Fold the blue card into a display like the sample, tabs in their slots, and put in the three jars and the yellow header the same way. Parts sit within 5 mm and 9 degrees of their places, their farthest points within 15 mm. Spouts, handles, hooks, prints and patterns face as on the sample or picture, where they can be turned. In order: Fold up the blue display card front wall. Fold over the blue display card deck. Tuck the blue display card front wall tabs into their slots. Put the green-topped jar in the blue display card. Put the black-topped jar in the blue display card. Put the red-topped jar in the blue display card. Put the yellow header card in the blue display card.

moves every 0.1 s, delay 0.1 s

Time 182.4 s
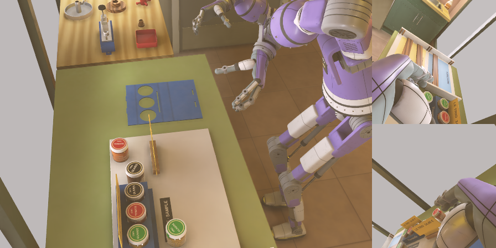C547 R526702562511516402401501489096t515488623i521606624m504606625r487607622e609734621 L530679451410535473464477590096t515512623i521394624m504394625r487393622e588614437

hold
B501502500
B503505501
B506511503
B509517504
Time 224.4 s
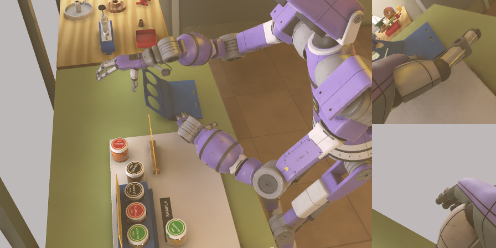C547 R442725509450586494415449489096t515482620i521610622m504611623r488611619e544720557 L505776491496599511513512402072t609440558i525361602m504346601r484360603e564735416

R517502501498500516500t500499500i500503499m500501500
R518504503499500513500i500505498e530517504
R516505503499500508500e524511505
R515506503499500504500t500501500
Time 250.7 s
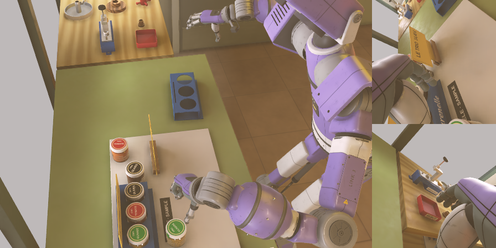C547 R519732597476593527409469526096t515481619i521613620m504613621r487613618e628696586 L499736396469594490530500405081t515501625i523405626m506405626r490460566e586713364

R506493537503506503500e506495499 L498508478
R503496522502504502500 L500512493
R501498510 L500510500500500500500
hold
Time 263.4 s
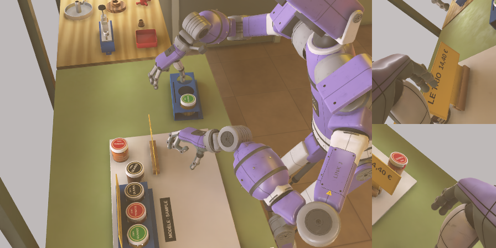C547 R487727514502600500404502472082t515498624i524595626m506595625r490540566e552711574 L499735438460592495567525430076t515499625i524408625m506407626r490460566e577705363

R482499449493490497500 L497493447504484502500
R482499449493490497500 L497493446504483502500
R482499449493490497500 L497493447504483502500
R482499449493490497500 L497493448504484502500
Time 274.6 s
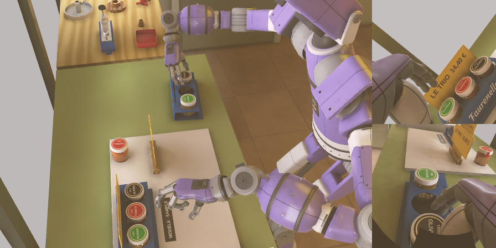C547 R499755557536593490474500403082t515498624i524595626m506595626r490540564e557706581 L496728388460591487590537478076t515499625i524408625m506407626r490460566e601688350

R499489500
R496482496501501502500
R492477486503503505500
R487480474505504507500
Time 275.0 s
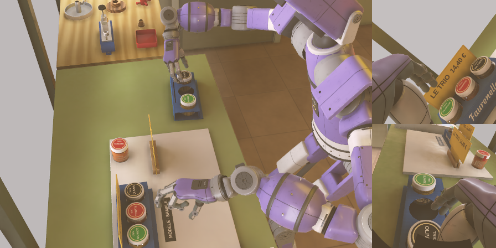C547 R498749555535593491473500404082t515498624i524595626m506595625r490540566e557704582 L496728388460591487590537478076t515499625i524408625m506407626r490460566e601688350

R481486461506505509500
R477492453505505509500
R477493450505505510500
R478493452505506510500
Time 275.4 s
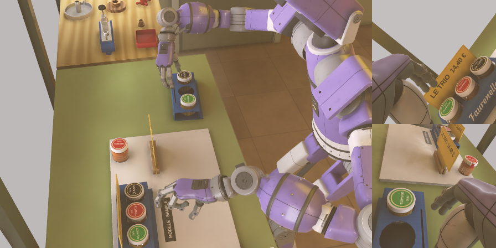C547 R489744539522597497466505406082t515498624i524595626m506595625r490540566e555705580 L496728388460591487590537478076t515499625i524408625m506407626r490460566e601688350

R478493452505506510500
R477494451505506510500
R477494451505505510500
R478494452505505510500
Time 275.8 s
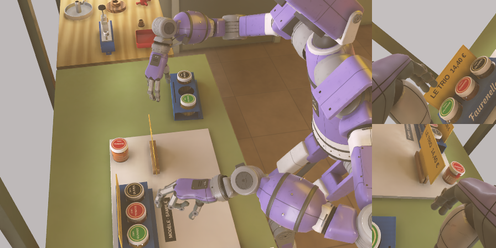C547 R478741518508600504457507410082t515498624i524595626m506595625r490540566e547709572 L496728388460591487590537478076t515499625i524408625m506407626r490460566e601688350

R477494451505506510500
R477494451504506510500
R477494452504505511500
R478494452504505511500
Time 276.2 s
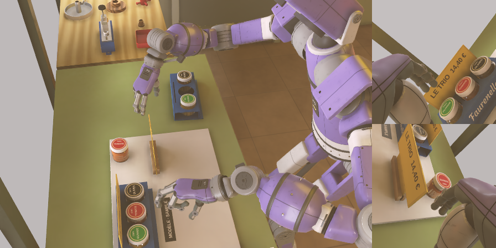C547 R469739500497599510450507414082t515498624i524595626m506595625r490540566e537711559 L496728388460591487590537478076t515499625i524408625m506407626r490460566e601688350

R478494452504505511500
R477494451503505511500
R477495452503505511500
R479498455504505510500
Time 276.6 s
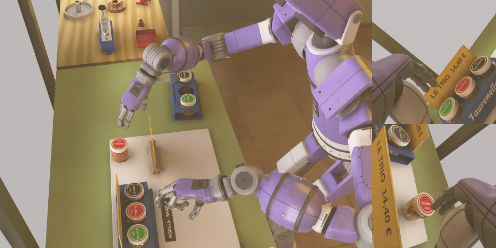C547 R457736478481596518442503419082t515498624i524595626m506595625r490540566e529711542 L496728388460591487590537478076t515499625i524408625m506407626r490460566e601688350

R481501460504504509500
R487507472502503506500
R494513488
R499514498500500501500
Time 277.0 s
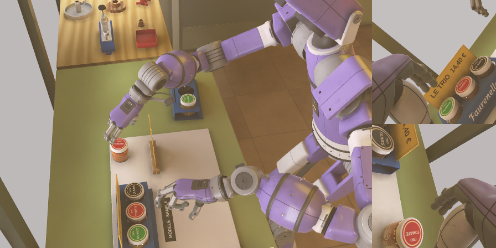C547 R450737463472593523437500422082t515498624i524595626m506595625r490540566e524709526 L496728387460591487590537478076t515499625i524408625m506407626r490460566e601688350

R500508501500500501500
hold
hold
hold
R499505501t500505500i500496500m500495500
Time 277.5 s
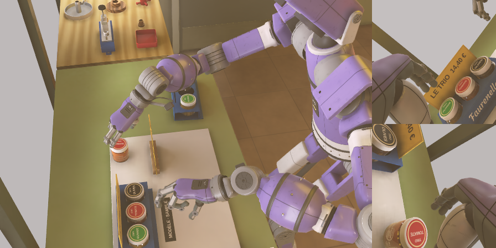C547 R450740463471593523437500422082t515498624i524595626m506595625r490540566e525710526 L496728388460591487590537478076t515499625i524408625m506407626r490460566e601688350

R497510500
R495518499
R494524499t500505500i499498500m500498500
R496523499t500514500i499494500m500493499r500501498
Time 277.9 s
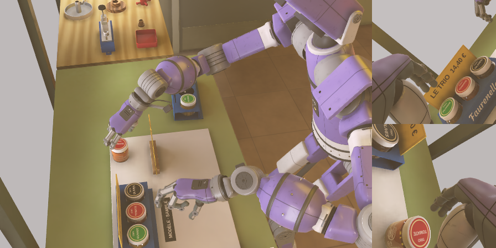C547 R448744463471593523437500422073t516502625i524592626m506591625r490540566e526711525 L496728388460591487590537478076t515499625i524408625m506407626r490460566e601688350

R497517500t500503500i500499500m500498500r500501500
R498511500t499496500m500502500r500500501
R499508500
hold
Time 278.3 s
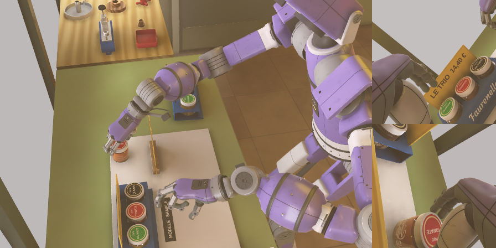C547 R447751463471593523437500422063t515510625i524588626m506587625r490541565e527713523 L496728388460591487590537478076t515499625i524408625m506407626r490460566e601688350

hold
hold
Rt500501500i500498500m500497500
Rt500507500i500493500m500492500
Rt500511500i500489500m500488500
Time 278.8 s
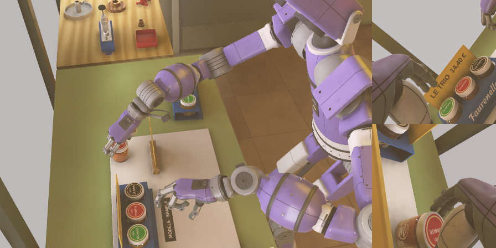C547 R447752463471593523437500422071t515503625i524590626m506590625r490540566e527714523 L496728388460591487590537478076t515499625i524408625m506407626r490460566e601688350

Rt500510500i500489500m500488500
Rt500509500i500496500m500495500
Rt500499500m500499500
Rt501516498i499493499m500493498r500500498
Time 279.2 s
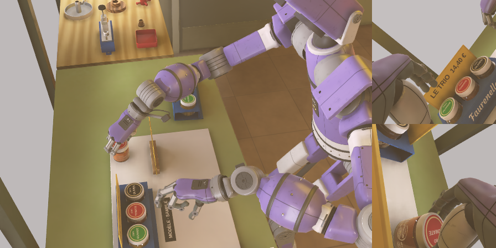C547 R447752463471593523437500422053t515512625i524580626m506580626r490540566e527714523 L496728388460591487590537478076t515499625i524408625m506407626r490460566e601688350

Rt503532493i498484497m500484495r500500497
Rt504543487i498478495m499479493
Rr500500497
Rt504543486i498475495m499476493r500500497
hold
R501498500t503538489i498478496m500478494r500500497
R501492500500499500500t502533492i498481497m500482495e497494503
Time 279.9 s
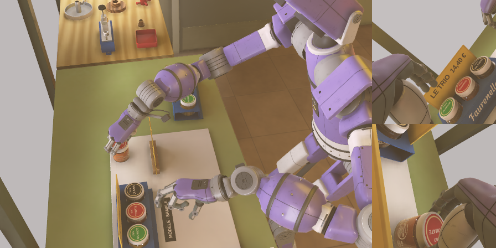C547 R447752463471593523437500422049t515514625i524579626m506578625r490540561e527714523 L496728388460591487590537478076t515499625i524408625m506407626r490460566e601688350

R501483502500497500500t501526494i498485497m500486496r500501497
R505468508500491500500t500520496i499489498m500489497
R511458516500484500500t500515498i499491499m500491498r500501498
R515450522500480500500t500515498i499492499m500492498r500501498
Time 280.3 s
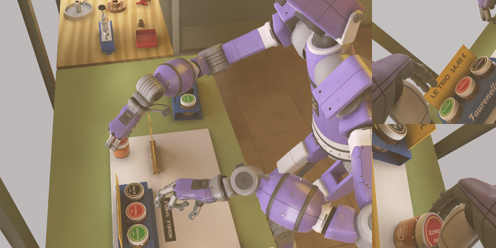C547 R447748463470593522440500420050t515513625i524578626m506578625r490541558e526711527 L496728388460591487590537478076t515499625i524408625m506407626r490460566e601688350

R517449525500478500500t501523496i499489498m500489497r500501499
R518450526500477500500t502532493i498485497m500485496r500502499
R519455527500476500500t502539490i498481496m500482494
R521468531500476499500t503541489i498480496m499481494
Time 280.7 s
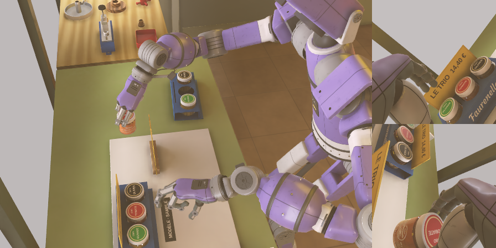C547 R455726473464593511470500405050t515512624i524578625m506578625r490542556e525704541 L496728388460591487590537478076t515499625i524408625m506407626r490460566e601688350

R524484536500477499500t503540489
R528499542500477499500t503538490i498481497
R531510545500477500500t502535491i498483497m500483495
R532515547500477500500t502531493i498484497m500485496
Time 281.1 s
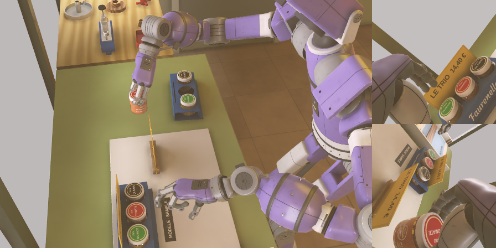C547 R465718487462593499504500400050t515513624i524578625m506578625r490543556e530701556 L496728388460591487590537478076t515499625i524408625m506407626r490460566e601688350

R531515546500477499500t502527495i498486498m500487497
R531515547500477499500t501524496i499488498m500488497
R531516547500477499500t501523496m500489497
R531516547501477499500t501522496i499489498
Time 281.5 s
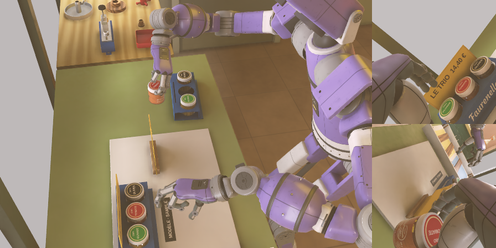C547 R478724506465593486536500407050t515513624i524578626m506578625r490543556e541703571 L496728388460591487590537478076t515499625i524408625m506407626r490460566e601688350

R531516547501477500500
R531516546500477500500t501528494i498486497m500486496
R531516545500477499500t502533492i498483497m499484495
R528517541500480499500t502536492i498482497m499483495
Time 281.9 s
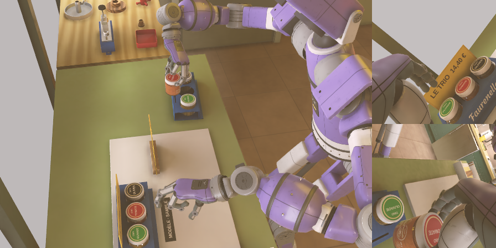C547 R492731525471592475565500424050t515513624i524578625m507578625r490543556e552701581 L496728388460591487590537478076t515499625i524408625m506407626r490460566e601688350

R524519536501483499500t502536491m499482495
R514519522501489499500e509496507
R505517509t502533492i498483497m500484495
R501510501t502531493i498484497m500485495
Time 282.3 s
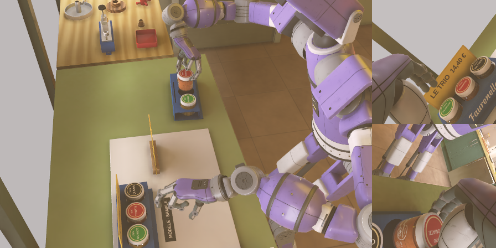C547 R502739539478593469582500442050t515513624i524578625m506578625r490543556e559698586 L496728388460591487590537478076t515499625i524408625m506407626r490460566e601688350

Rt502528494i498485497m500486496
Rt501527495i498486498
Rt501526495i499487498m500487497
R500499499
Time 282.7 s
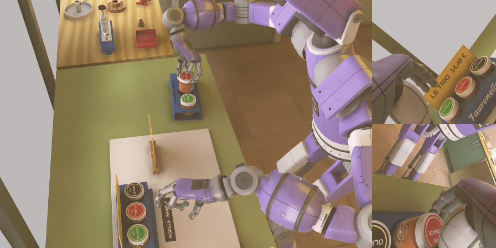C547 R502742540479593469582500443050t515513624i524578625m506578625r490543556e559699586 L496728388460591487590537478076t515499625i524408625m506407626r490460566e601688350

R501501498
R502504497t501525495
R502510498
R500516499
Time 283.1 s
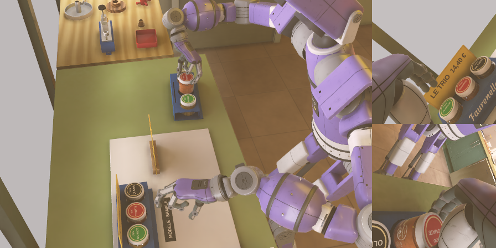C547 R503743539479593470582500443050t515513624i524578625m506578626r490543556e559699586 L496728388460591487590537478076t515499625i524408625m506407626r490460566e601688350

R500521500t501528495i498486498m500486496
R500521500t501529495
R500516500t501529494
R500510500
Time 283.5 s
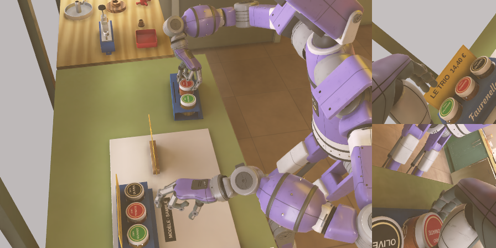C547 R503751539479593470582500443050t515513624i524578626m507578626r490543556e559702584 L496728388460591487590537478076t515499625i524408625m506407626r490460566e601688350

R500505501
R500502500
hold
hold
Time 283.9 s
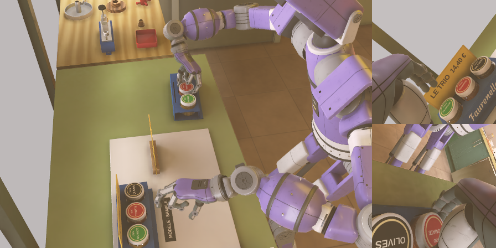C547 R503755539479593469582500443050t515513624i524578626m507578626r490543556e559704584 L496728388460591487590537478076t515499625i524408625m506407626r490460566e601688350

hold
R500501500t501515498i499492499m500492498
Rt501500500i500499500m500499500
Rt500499500i500501500m500501500
Rt500499500i500502500m500502500
Rt500499500i500503500m500503500
Rt500498500i500503500m500503500
Rt500494500i500507500m500508500r500498504
Rt500496500r500497506
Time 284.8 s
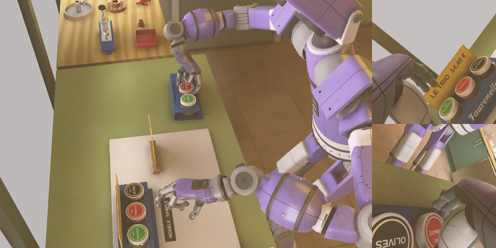C547 R503755539479593470582500443058t515509624i524582626m507582626r490543556e559704584 L496728388460591487590537478076t515499625i524408625m506407626r490460566e601688350

Rm500504500r500497507
Rr500499506
R501496500500501500500t500501500r500500504
R501489501500502499500
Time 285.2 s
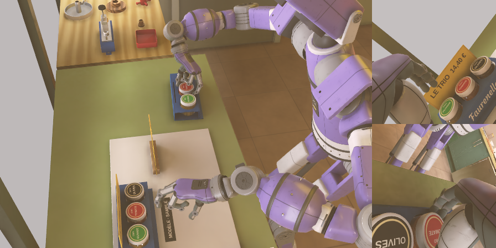C547 R503755539479593470582500443067t515505624i524587626m507587626r490540564e559704584 L496728388460591487590537478076t515499625i524408625m506407626r490460566e601688350

R500482498500507497500r500500501
R497477493499516494500r500500501
R495479484498522492500
R491485474499525492500
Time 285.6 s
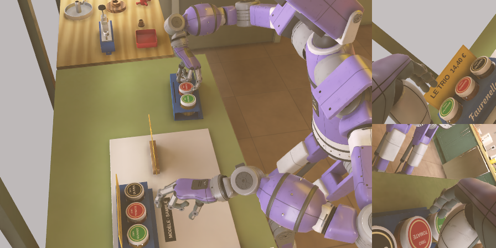C547 R503748537480594472574496433066t515506624i524587626m507587626r490540566e560701585 L496728388460591487590537478076t515499625i524408625m506407626r490460566e601688350

R489490468499525492500e498501498
R488491467499526492500
R489491467499526492500
R489491467498526493500
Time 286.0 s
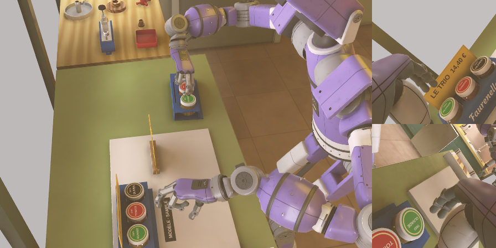C547 R498742524482596479539487409066t515506624i524587626m507587626r490540566e560702585 L496728388460591487590537478076t515499625i524408625m506407626r490460566e601688350

R488491467498526493500
R488491466499526492500
R488491466499526492500
R488491468499526493500
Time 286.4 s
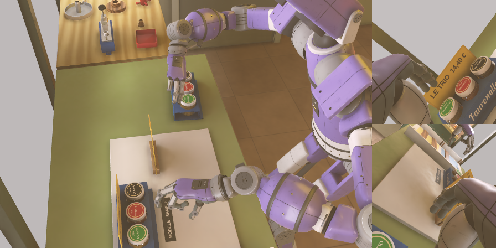C547 R493739510486598484501484401066t515506624i524587626m507587626r490540566e557704582 L496728388460591487590537478076t515499625i524408625m506407626r490460566e601688350

R488491467500527493500
R489491467500526494500
R489491466500527495500
R489491466501527495500
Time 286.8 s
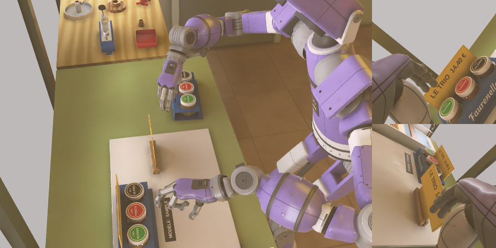C547 R488735497490599488466485407066t515506624i524587626m507587626r490540566e551706576 L496728388460591487590537478076t515499625i524408625m506407626r490460566e601688350

R488491465501528496500
R488491466501528496500
R488491467502527496500
R487490466502527496500
